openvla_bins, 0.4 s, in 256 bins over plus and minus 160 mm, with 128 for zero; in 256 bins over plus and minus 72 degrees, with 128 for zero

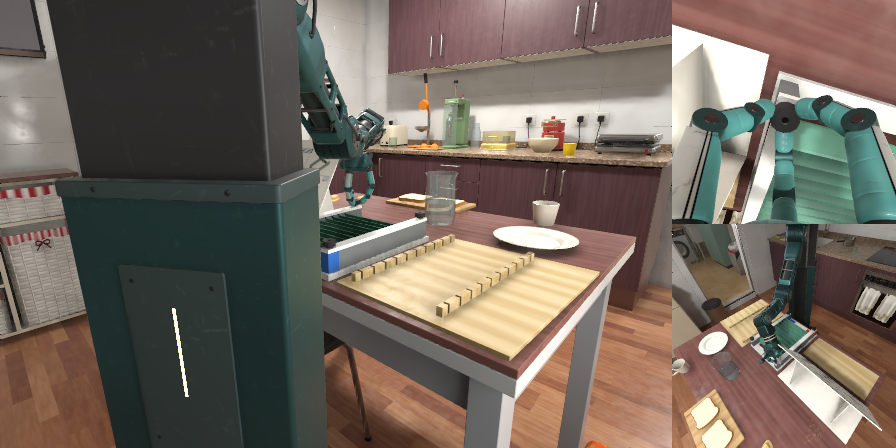R 61 -77 1167, 1 95 32, 49 27 -82, 23, tips 0 -19 153, 18 10 153, -17 10 154. Base. Camera 322, -2 -96 -26

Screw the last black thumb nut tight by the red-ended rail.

128 128 128 129 162 140 43 128 120 131 136 132 131 118 133 132 128 128 128
